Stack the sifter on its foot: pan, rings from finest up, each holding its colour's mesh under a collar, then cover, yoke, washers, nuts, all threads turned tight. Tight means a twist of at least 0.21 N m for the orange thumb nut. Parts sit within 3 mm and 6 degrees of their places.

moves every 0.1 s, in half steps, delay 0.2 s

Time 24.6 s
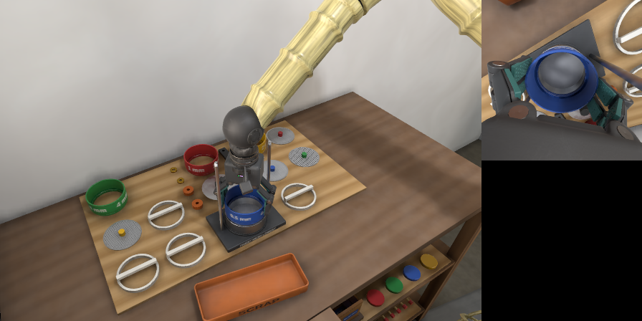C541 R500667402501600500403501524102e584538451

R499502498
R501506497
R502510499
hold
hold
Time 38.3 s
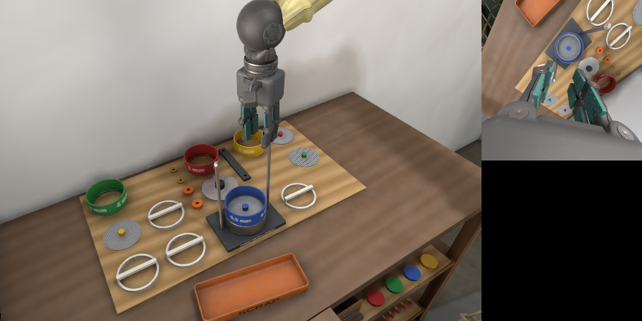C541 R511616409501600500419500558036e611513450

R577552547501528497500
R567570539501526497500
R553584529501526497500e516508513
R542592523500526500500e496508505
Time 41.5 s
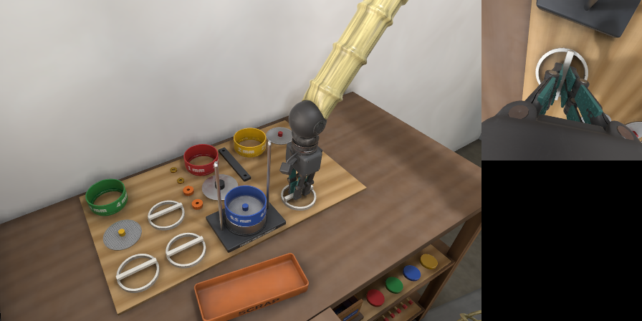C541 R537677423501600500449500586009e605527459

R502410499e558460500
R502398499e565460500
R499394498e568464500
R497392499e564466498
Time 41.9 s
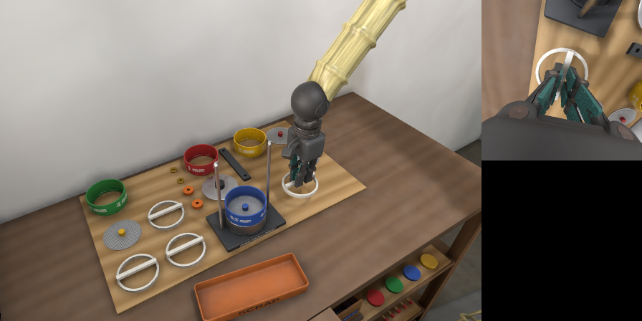C541 R537662423501600501449500586009e613521459

R497392499e561468497
R497392499e556470494
R491394494e545472489
R479398487499498498500e528474484
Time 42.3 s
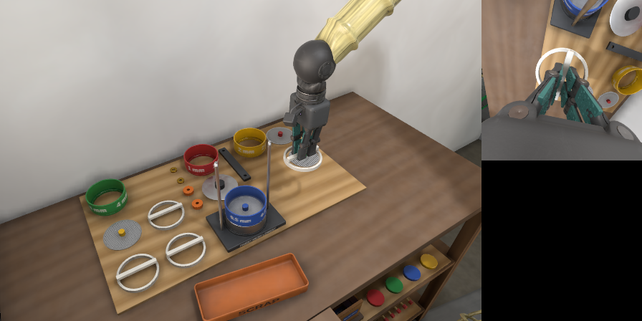C541 R537639423501600500449500586009e628514459

R461406478e500476476
R444418468500496500500e477478470
R429436459
R420452453500498500500
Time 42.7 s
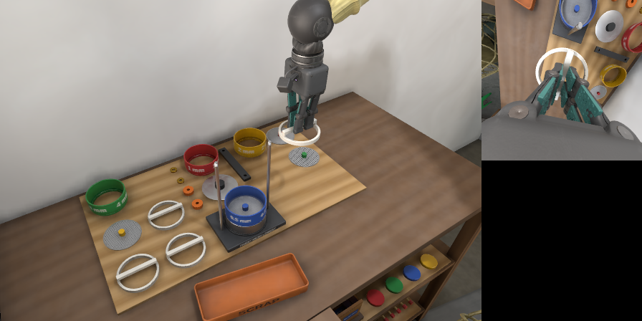C541 R531617420501600500448500586009e634508455

R412474448500496500500
R409490448
R413510450
R428524457499498503500e423514465
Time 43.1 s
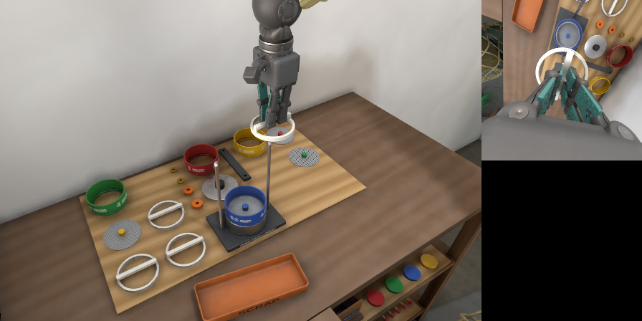C541 R513609410502600500446500584009e621506447

R453534474e448514477
R481532489499498503500e473512492
R496522498
R500510500
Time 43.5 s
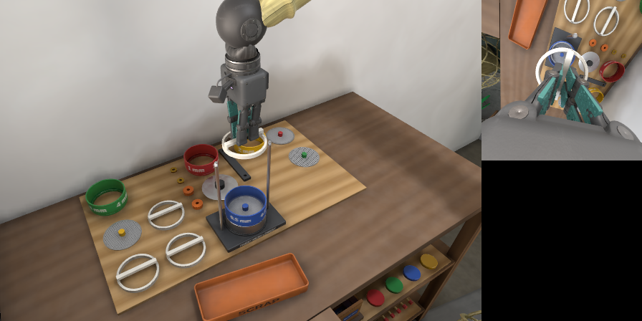C541 R500614403501600501445500583009e605508440

R500502500500500500500
hold
hold
hold
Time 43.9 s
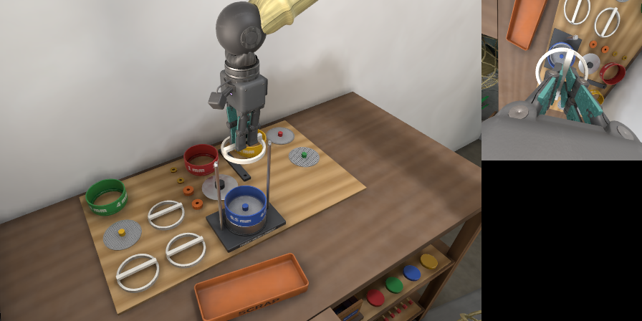C541 R500616402501600500444500583009e603510440

R500534500
R502568499
R500594500
R500604500e458532502
R502608499e454534497
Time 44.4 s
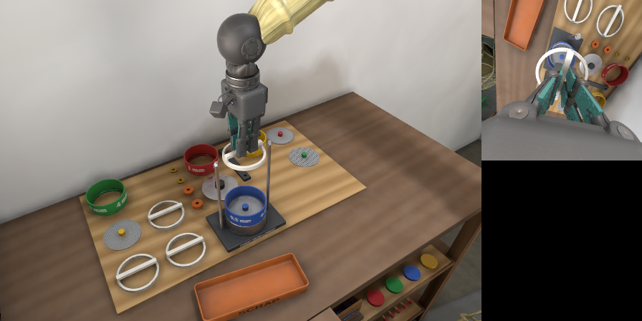C541 R500623403501600500444500583009e600512441

R501600497e457534497
R502584499
R502562499
R502538499
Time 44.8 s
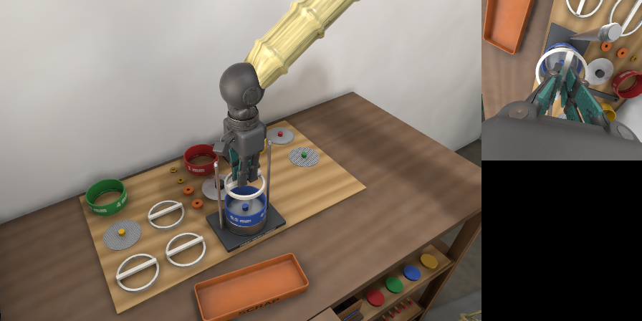C541 R500646402501600500444500583009e591520441

R500520500
R500508500
R500504500
hold
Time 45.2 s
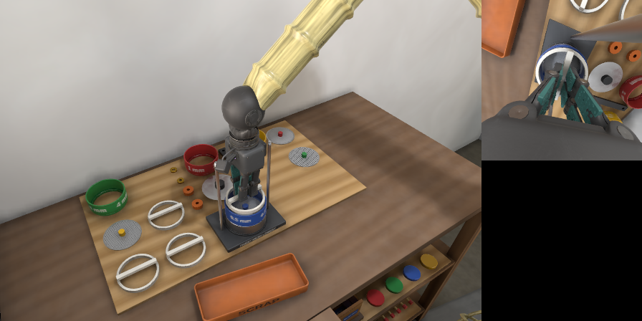C541 R500656402501600500444500583009e587524441

R500502500
hold
hold
R499502498
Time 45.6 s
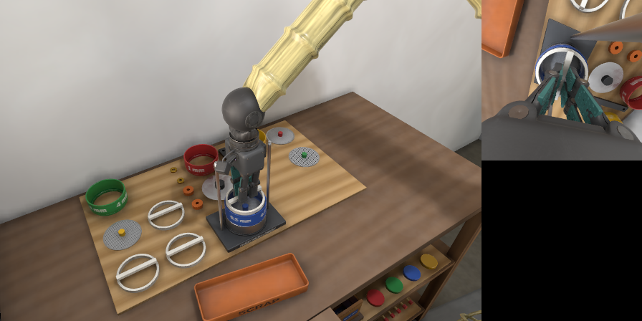C541 R500656403501600500444500583009e586524441

R501504497
hold
hold
R500500500
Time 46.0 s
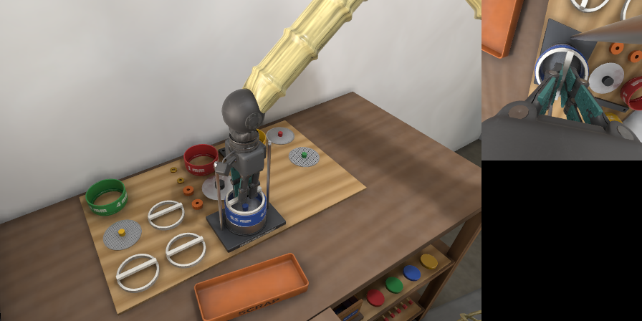C541 R500657402501600500444500583009e586524441

hold
R500502500
R500520500
R500536500
R499536498
R499522498
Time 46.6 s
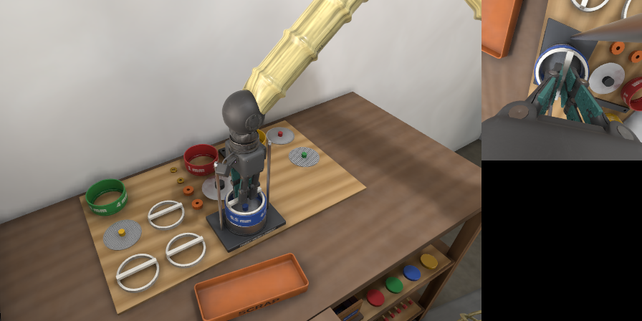C541 R500659402501600500444500583009e585525441

R502508499
hold
hold
hold
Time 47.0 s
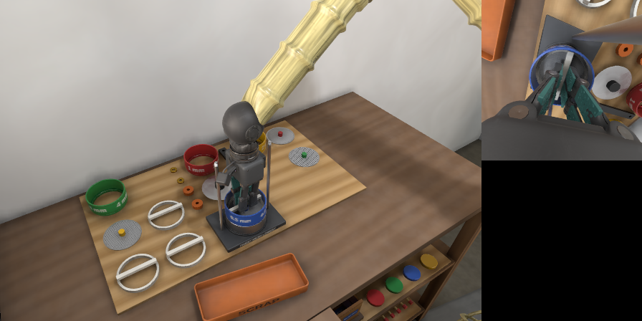C541 R500664402501600500444500583009e583528441

R499500498500500500523
Re497496492
hold
R500500500
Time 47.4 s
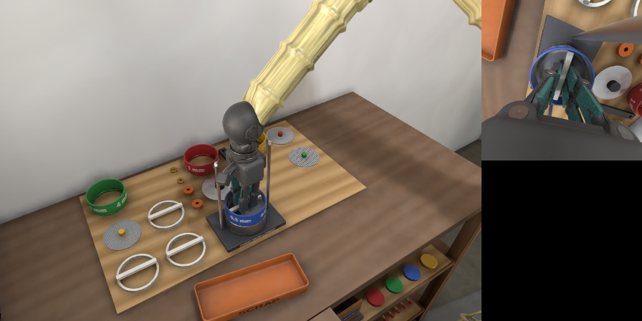C541 R500664402501600500444501583024e583528441

R501484502
R501456502
R500428500500498500500
R498410501500496500500
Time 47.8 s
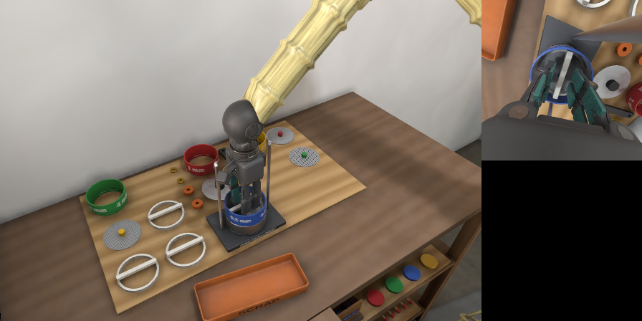C541 R500662403501600500444501583033e583527441

R488414518500490500503e537476511
R472432545500480500500e526498524
R458462567499474498521e509524535
R451492581499472498500
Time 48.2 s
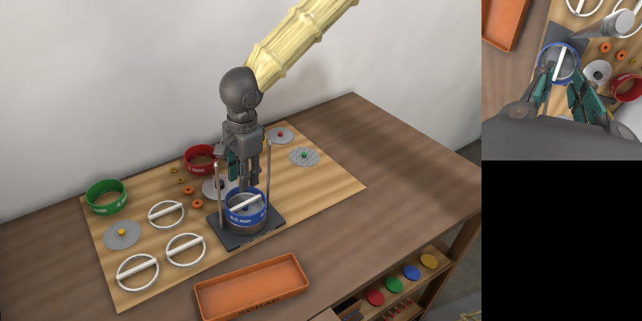C541 R498644405500600500439500580035e591521443

R447512586500472500525
R449522585503474501500
R449530582503474501526
R450538580501472502500
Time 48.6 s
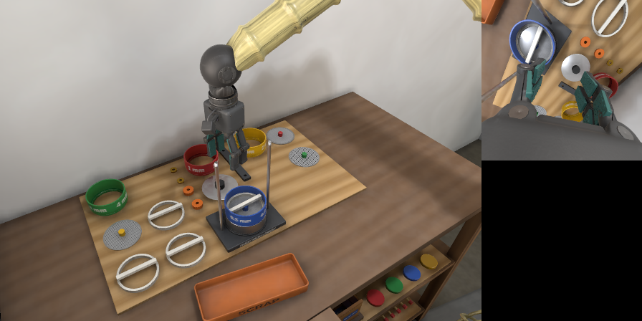C541 R488642423501600499424501566072e591529451

R452544578500472500525
R454548579501474502500e471562515
R455552573501474502511e471560510
R458556570501472502500
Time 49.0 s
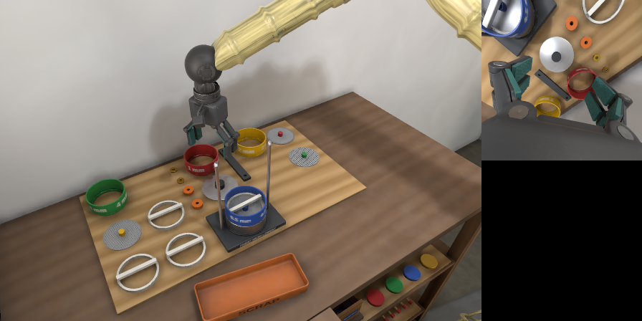C541 R477651440502600499413502549108e586543457

R462562562501474502500
R469566550501478502500
R479556533504482502500
R488542515504488502500
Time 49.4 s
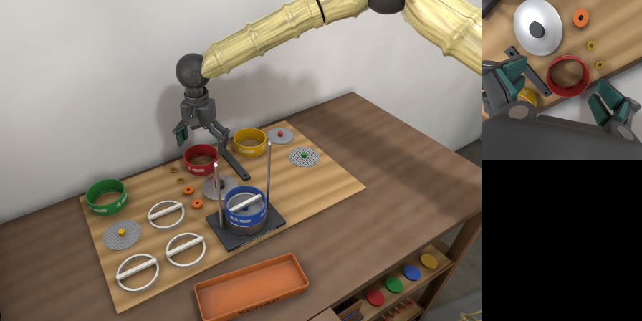C541 R469663455502600499405502531112e580557459

R495526503501494502500
R499514498
hold
hold
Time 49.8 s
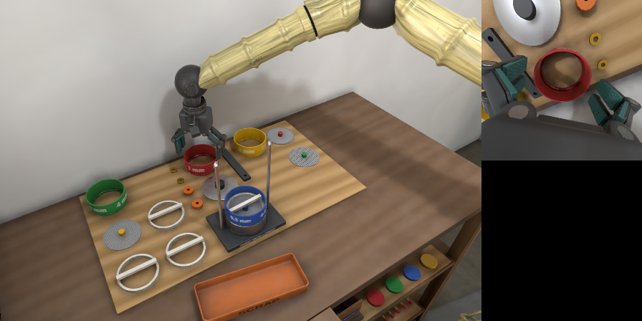C541 R467671458501600500403502523112e577565460

hold
hold
R499518503
R499532506
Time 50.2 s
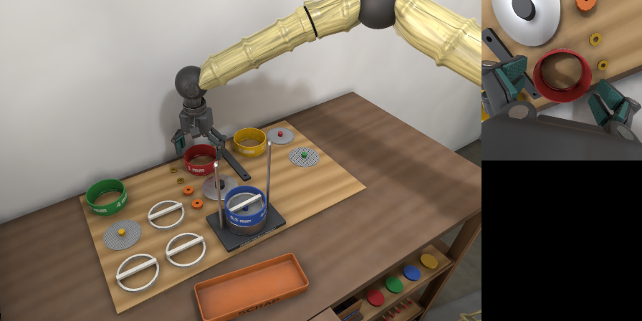C541 R467671458501600500403501523112e577566460

R499534506
R499522503
R502512499
R501504497
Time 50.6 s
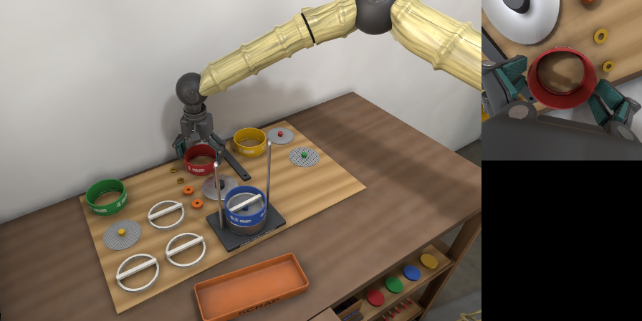C541 R467677459501600500403501523112e576569460

hold
R500500500
R500500500500500500480
hold
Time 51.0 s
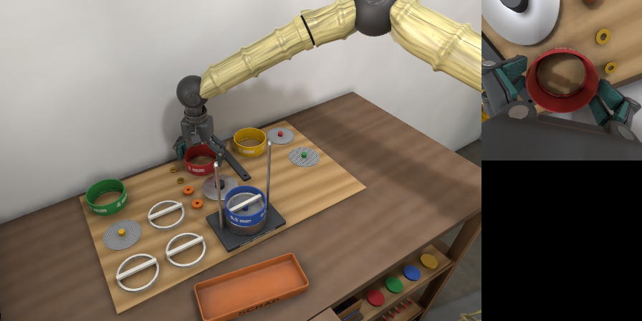C541 R467678459501600500403501523112e575570460

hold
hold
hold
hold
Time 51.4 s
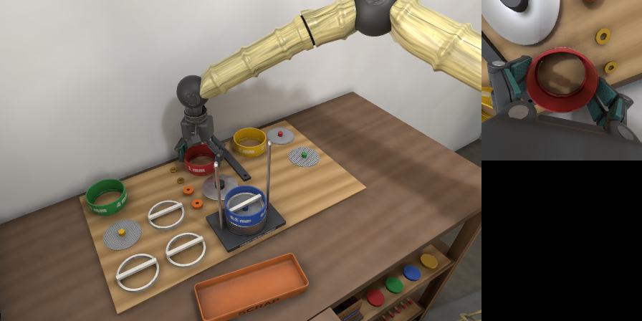C541 R467678459501600500403501523102e575570460

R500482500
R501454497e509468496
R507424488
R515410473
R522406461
